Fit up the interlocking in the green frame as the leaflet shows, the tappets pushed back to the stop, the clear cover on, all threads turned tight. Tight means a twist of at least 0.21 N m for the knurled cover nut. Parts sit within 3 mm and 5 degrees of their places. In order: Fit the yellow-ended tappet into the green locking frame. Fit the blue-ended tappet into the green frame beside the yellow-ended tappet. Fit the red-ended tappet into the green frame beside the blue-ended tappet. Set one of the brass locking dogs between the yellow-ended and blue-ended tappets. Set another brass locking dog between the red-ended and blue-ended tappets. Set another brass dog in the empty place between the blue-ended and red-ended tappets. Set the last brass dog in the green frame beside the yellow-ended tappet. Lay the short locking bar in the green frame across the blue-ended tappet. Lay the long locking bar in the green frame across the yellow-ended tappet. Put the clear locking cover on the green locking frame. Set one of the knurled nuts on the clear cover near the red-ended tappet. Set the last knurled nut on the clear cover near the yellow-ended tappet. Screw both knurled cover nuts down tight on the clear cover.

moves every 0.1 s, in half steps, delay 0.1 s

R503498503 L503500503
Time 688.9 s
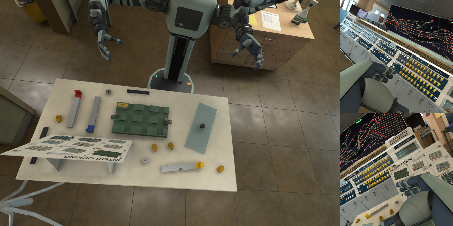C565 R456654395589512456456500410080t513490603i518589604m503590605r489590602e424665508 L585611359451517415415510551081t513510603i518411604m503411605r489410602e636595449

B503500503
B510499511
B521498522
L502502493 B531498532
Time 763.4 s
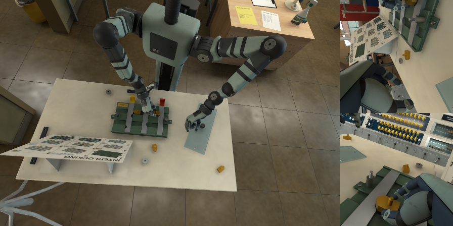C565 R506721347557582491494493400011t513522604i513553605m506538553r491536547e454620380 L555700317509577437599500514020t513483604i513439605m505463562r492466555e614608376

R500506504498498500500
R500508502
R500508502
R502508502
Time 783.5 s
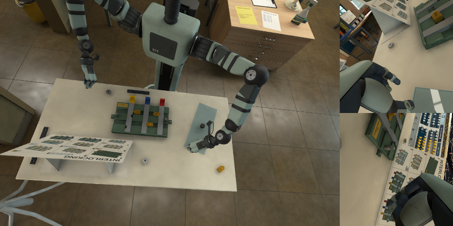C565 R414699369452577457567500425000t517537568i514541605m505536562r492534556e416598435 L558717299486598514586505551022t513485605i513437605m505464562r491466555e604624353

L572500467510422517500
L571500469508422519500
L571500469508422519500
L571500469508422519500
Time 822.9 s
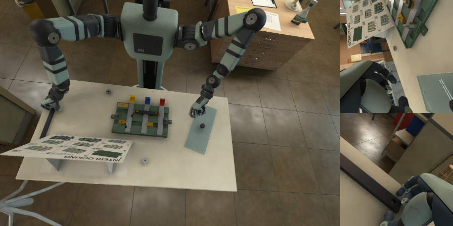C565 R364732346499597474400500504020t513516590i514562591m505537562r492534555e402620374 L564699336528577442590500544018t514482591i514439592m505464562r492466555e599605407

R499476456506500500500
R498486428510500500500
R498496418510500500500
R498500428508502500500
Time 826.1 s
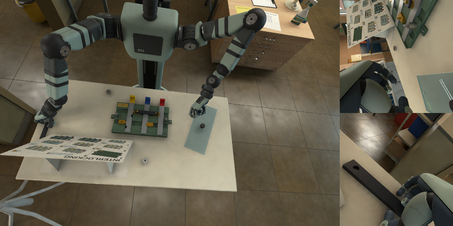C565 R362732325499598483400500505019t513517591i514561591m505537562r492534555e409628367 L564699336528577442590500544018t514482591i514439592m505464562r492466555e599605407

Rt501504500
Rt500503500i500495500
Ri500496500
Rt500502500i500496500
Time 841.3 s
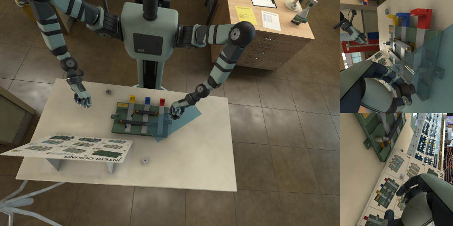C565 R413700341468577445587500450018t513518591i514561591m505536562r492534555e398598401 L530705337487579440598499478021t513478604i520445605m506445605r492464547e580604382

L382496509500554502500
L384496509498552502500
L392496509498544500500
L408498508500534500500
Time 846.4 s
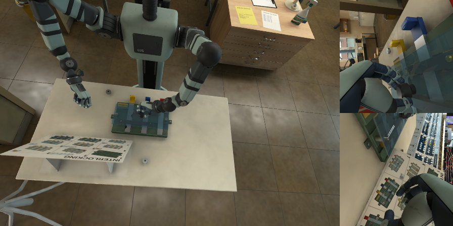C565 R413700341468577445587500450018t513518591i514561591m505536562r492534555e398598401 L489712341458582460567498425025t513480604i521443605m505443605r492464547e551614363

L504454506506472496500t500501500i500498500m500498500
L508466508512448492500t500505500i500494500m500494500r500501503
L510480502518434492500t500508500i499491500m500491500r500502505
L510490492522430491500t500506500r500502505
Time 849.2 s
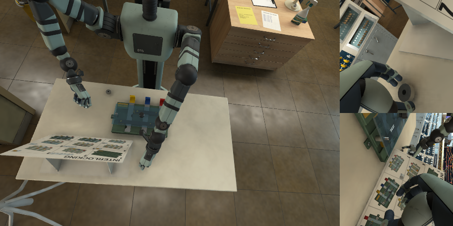C565 R413700341468577445587500450018t513518591i514561591m505536562r492534555e398598401 L497727280500600500541500591040t513487604i520434606m505434605r492466555e535637355

L502504504
L502498502
Lt500496500i500504500m500504500
L502498502t500495500i500506500m500505500
Lt500495500m500505500
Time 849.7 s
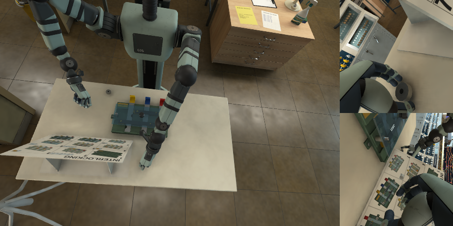C565 R413700341468577445587500450018t513518591i514561591m505536562r492534555e398598401 L497728280500600499541500591039t513486604i520435606m505435605r492466555e534638355

Lt500496500i500506500m500505500
Lt500496500i500506500m500505500
Lt500496500i500506500m500505500
Lt500496500i500506500m500505500
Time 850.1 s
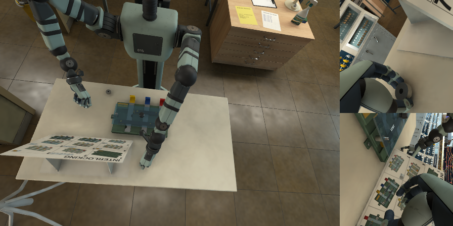C565 R413700341468577445587500450018t513518591i514561591m505536562r492534555e398598401 L497728280500600499541500591027t513481604i520443606m505441605r492466555e534638355

Lt500501500i500501500m500505500
Lm500506500
Lt500494499i499505499m500502499
Lt501486497i499508498m500503498r500500498
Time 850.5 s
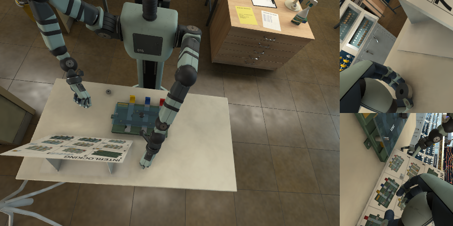C565 R413700341468577445587500450018t513518591i514561591m505536562r492534555e398598401 L497728280500600499541501591025t513482605i520444606m505446606r492466555e534638355

Li499507498m500502498
Lt501486497i499507498m500504498r500500497
Li499508498
Lt502486497m500505498r500500498
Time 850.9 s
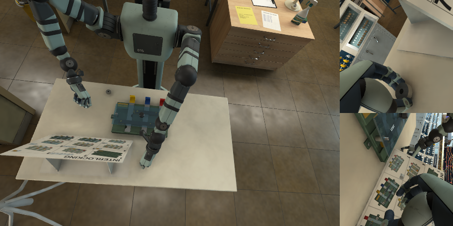C565 R413700341468577445587500450018t513518591i514561591m505536562r492534555e398598401 L497728280500600499541500591022t512480604i520445606m505446605r492466553e534638355

Lr500500498
Lr500500498
L504488506500502500500t502485496i498509497r500500498
L508468516500506500500r500500498
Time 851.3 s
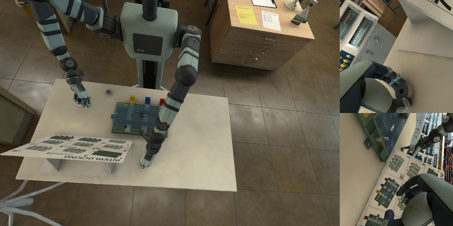C565 R413700341468577445587500450018t513518591i514561591m505536562r492534555e398598401 L497728280500600499541500591022t512480604i521445606m505446605r492466550e534638355

L517448538500514500500m500506498r500499498
L530436567500526500500t503484496i499510497r500499498
L540434589500538500500e569410532
L545436599500544502500t503482495i498511496m499507497r500499499
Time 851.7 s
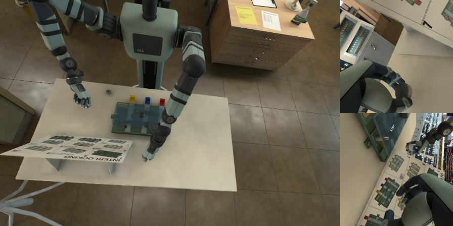C565 R413700341468577445587500450018t513518591i514561591m505536562r492534555e398598401 L501717290501600499553500585021t513480604i520445606m505446605r492465548e540625358

L547450605502550502500
L549472611502558500500
L551488615502564500500i499511497r500499499
L553496617502566500500
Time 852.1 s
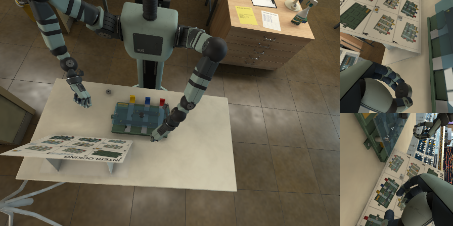C565 R413700341468577445587500450018t513518591i514561591m505536562r492534555e397598401 L511709312500600499581500559021t513480604i520445605m504447605r492464547e555610366

L551498613502562500500
L545500603500552500500
L534504581500538500500
L523510555502524500500
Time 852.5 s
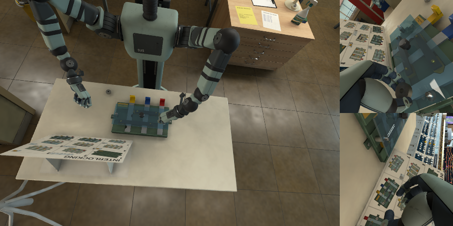C565 R413700341468577445587500450018t513518591i514561591m505536562r492534555e397598401 L521708334500600499597501522021t513479604i521445606m504447605r492464546e565605373

L513510530502512500500
hold
L504500504
hold
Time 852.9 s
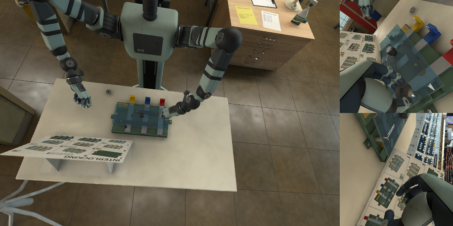C565 R413700341468577445587500450018t513518591i514561591m505536562r492534555e397598401 L523710339500600500599500515021t513479604i521445606m504447605r492464546e568605374

hold
L500502500
L500506498502500500500
L500508496504500500500
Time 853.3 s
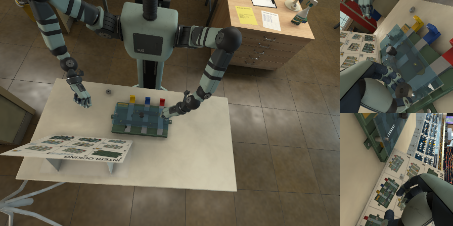C565 R413700341468577445587500450018t513518591i514561591m505536562r492534555e397598401 L523710339500600500599500515021t513479604i521445606m504447605r492464546e568605374

L500508496504500502500t502482495i498512496m501505498
L500510498
L500510500502500500500
L500510502
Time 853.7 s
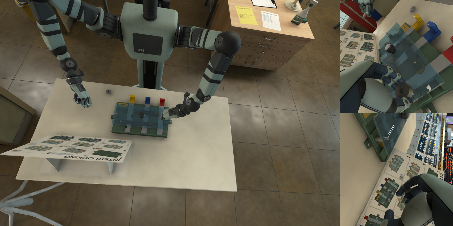C565 R413700341468577445587500450018t513518591i514561591m505536562r492534555e397598401 L523713338499600503599500515021t513479604i521446606m506447605r492464546e567607372

L502510502
L502508502
L502504502
L502498502
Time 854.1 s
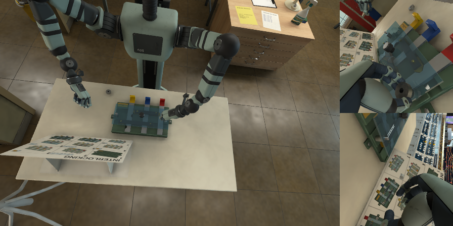C565 R413700341468577445587500450018t513518591i514561591m505536562r492534555e397598401 L523714338499600503599500515021t512479604i521445606m506446605r492464546e567608371

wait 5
Ri500500501
Rt501497504i500504506m500500506
Rt501489511i501514513m499503522
Rt500479513i503523512m499530539 Lt504483495i497512496
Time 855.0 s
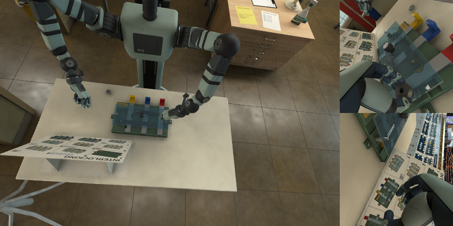C565 R413700341468577445587500450024t514515596i514566598m505536570r492534555e397598401 L523714338499600503599500515021t512479604i521445606m506446605r492464546e567608371

Rt499476508i505520507m499550536
Rm500542521
Ri504506499m502527504
Rt499496499i502503499m501513499
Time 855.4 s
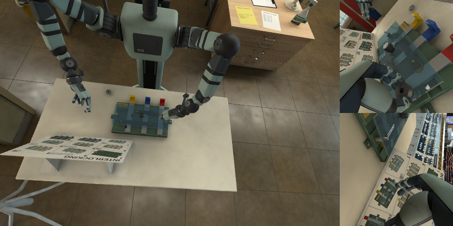C565 R413700341468577445587500450078t513492604i518586605m504580606r492534555e397598401 L523714338499600503599500515021t513479604i521445606m506446605r492464546e567608371

hold
hold
Rm500501500
hold
R504498508502496500500t500507501i500495501m500497500
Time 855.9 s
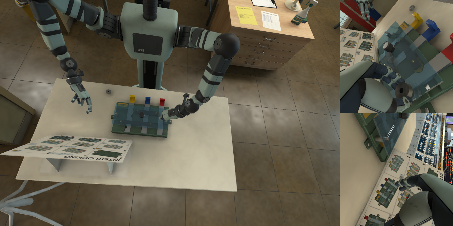C565 R413700341468577445587500450080t512490603i520589604m505590605r492534555e397598401 L523714338499600503599500515021t513479604i520445606m506446605r492464546e567608371

R511498526508488496500t500510501i500491501m500493500
R519498544518476492500t500513501i500489501m500490500e524484499
R526496561528462489500t500512500i500489500m500489500e540476493
R532496569536452491500t500511500i500489500m500489500e540476495
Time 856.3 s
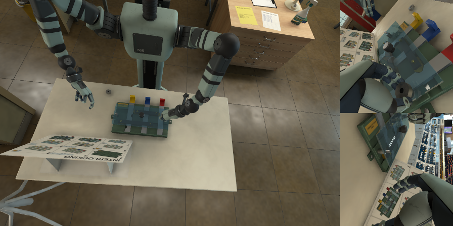C565 R416700347478583448592500461067t512501604i520579605m505582605r492534555e399596402 L523714338500600503599500515021t513479604i520445606m506446605r492464546e567608371

R532496569542448493500t500507500i500489500m500489500
R530502567544448495500t500507500i500495500m500489500
R530516565542450499500i500495500m500495500
R532536563538454501500t501500500i500499500
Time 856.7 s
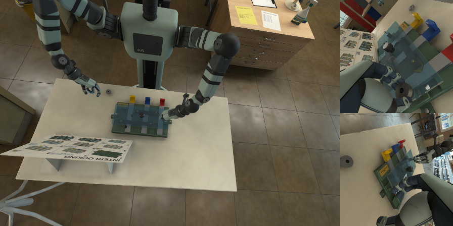C565 R423700362498595470600501498045t512511604i520568605m505568605r492534555e407592400 L523714338499600503599500515021t513479604i520445606m506446605r492464546e567608371

R534558563532460503500t501505500i500496500m500499500
R534572561528464503500t500501500i500499500m500498500
R531570555522470503500t500505500i500497500m500497500
R525562545518476504500t500499500i500501500m500499500
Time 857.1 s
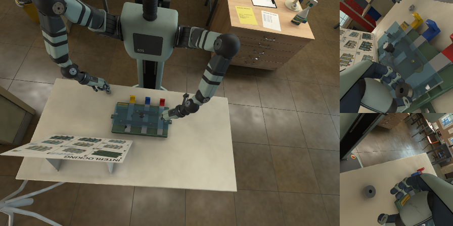C565 R430713375502600493596500526039t513514604i520565605m505567605r492534555e413598387 L523714338499600503599500515021t513479604i520445606m506446605r492464546e567608371

R517548532512486504500t500499500
R508532516504494502500i500501500 L502500504
R502516506
R500504504500498500500
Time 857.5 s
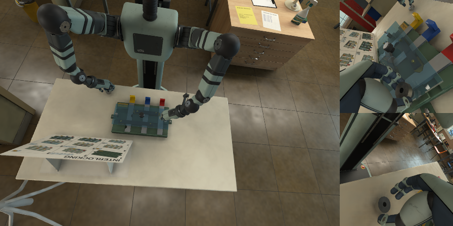C565 R433722380500600500594500535040t513513604i520566605m505566605r492534555e416607376 L523714338499600503599500515021t513479604i520445606m506446605r492464546e567608371

hold
R502498502500500500500
R504502500
R508510502
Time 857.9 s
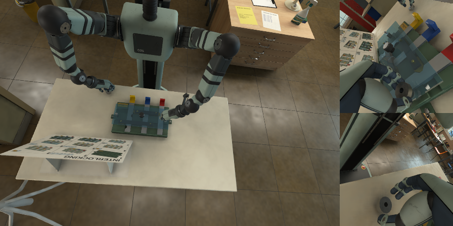C565 R433722381500600500593500536040t513513604i520566605m505566605r492534555e416607376 L523714338499600503599500515021t513479604i520445606m506446605r492464546e567608371

R512518504
R508522504500502502500
R504520502
hold
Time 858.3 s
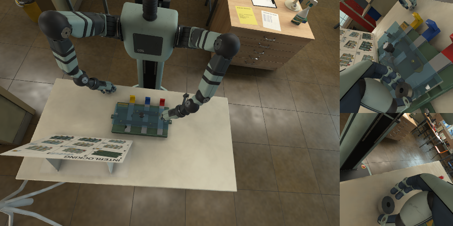C565 R434726381500600500594500535040t513513604i520566605m505566605r492534555e416610374 L523714338499600503599500515021t513479604i520445606m506446605r492464546e567608371

R502502502
Rt500501500i500499500
Rt500504500i500495500m500496500
Rt500505500m500495500
Rt500505500i500495500
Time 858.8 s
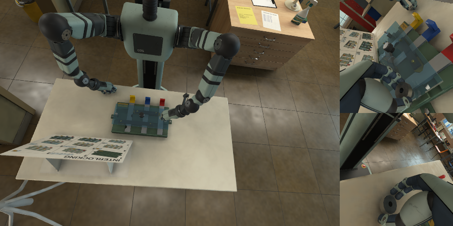C565 R434727381500600500594500535034t513516605i520562605m505563605r492534555e415612373 L523714338499600503599500515021t513479604i520445606m506446605r492464546e567608371

Rt500504500i500494500m500495500
Rt500504500i500495500m500495500
Rt500504500i500494500
Rt500499500i500499500m500495500
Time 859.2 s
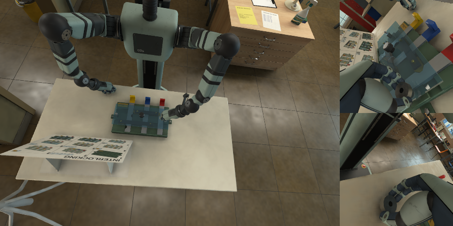C565 R434727381500600500594500535026t513519605i520558606m505558605r492534555e415612373 L523714338499600503599500515021t513479604i520445606m506446605r492464546e567608371

Rm500495501
Rm500495500
Rt500505499i500497499m500500499
Rt500512498i499494499m500499498r500500499
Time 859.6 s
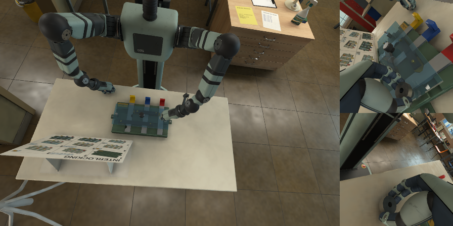C565 R435727381500600500594500535026t513517605i520557606m505554606r492534555e415612373 L523714338499600503599500515021t513479604i520445606m506446605r492464546e567608371

Rm500498499r500500497
Rt501510498i499494499m500497499
Rt502510498i499493498m500496499
Rt502512498i499492498m500495498r500500498
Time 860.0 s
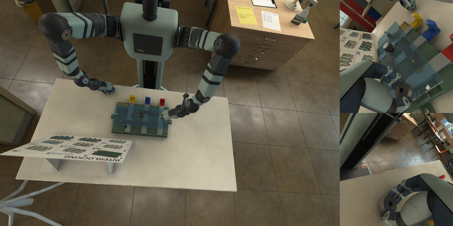C565 R434727381500600500594500535022t512520604i520556606m505555605r492534553e415612373 L523714338499600503599500515021t513479604i520445606m506446605r492464546e567608371

Rr500500498
Rt502512497r500500498
Rr500500498
hold
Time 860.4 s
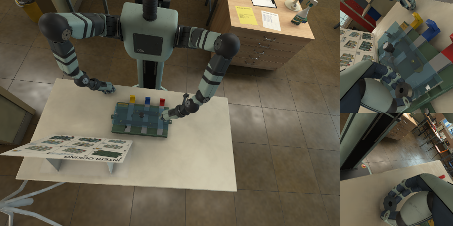C565 R434727381500600500594500535022t512520605i520556606m505554605r492534551e415612373 L523714338499600503599500515021t513479604i520445606m506446605r492464546e567608371

R502500502r500501498
hold
hold
R504480498r500501498
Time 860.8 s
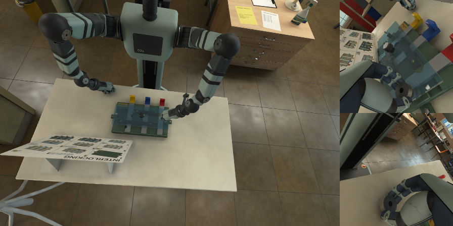C565 R435727380500600500594500535022t512520604i520556606m505554605r492535548e416612373 L523714338499600503599500515021t513479604i520445606m506446605r492464546e567608371

R508460488500504500500
R519442463498514500500
R528432439500522500500
R536432423500530500500
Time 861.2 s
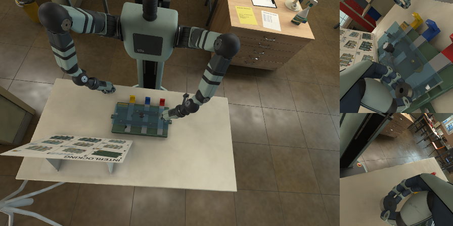C565 R438717373500600500596500526022t512520604i520556606m505554605r492536547e418603379 L523714338499600503599500515021t513479604i520445606m506446605r492464546e567608371

R540440417500534500500
R544462409500540500500
R545484403500546500500t503512498 Li498513496m499505499
R544496409500544498500t503512497i499491497
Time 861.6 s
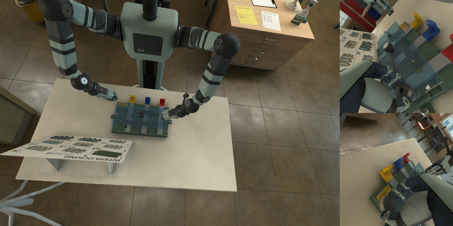C565 R445709356500600501600500503022t512520604i520556606m505554605r492536547e419599382 L523714338499600503599500515021t513479604i520445606m506446605r492464546e567608371

R538500425498536498500t503514496m500495498
R527504447498524500500t503516496i498490497
R515510470498512500500t503517495m500495498
R508508488i498489497
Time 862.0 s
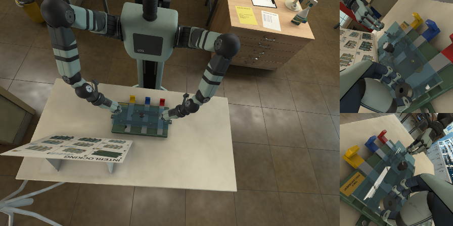C565 R452709341500600501598500480021t513521604i520556605m505554605r492536547e420602378 L523714338499600503599500515021t513479604i521445606m505446605r492464546e567608371

R504502498500502500500
hold
R500498504
hold
hold
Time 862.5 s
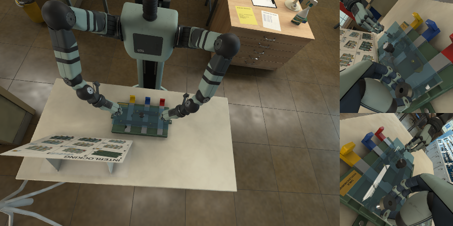C565 R452710340500600501598500479021t514521604i520556606m505554605r492536547e421604377 L523714338499600503599500515021t513479604i521445606m505446605r492464546e567608371

R500500502t501516496
R500504502502500498500
R502508502502500496500
R502508502
R500508502502500498500
